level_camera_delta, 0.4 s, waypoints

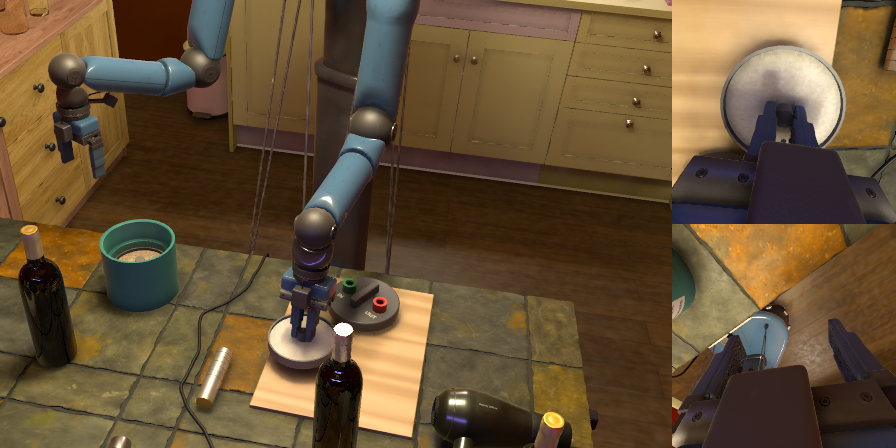R -522 887 1441, 0 100 0, -82 0 57, 94. L -9 1004 1054, -6 99 -16, -93 0 35, 19. Base. Camera 1072, 3 58 82, 100 -5 0

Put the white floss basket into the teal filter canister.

R500500500 L381435563501533499481 B500500500
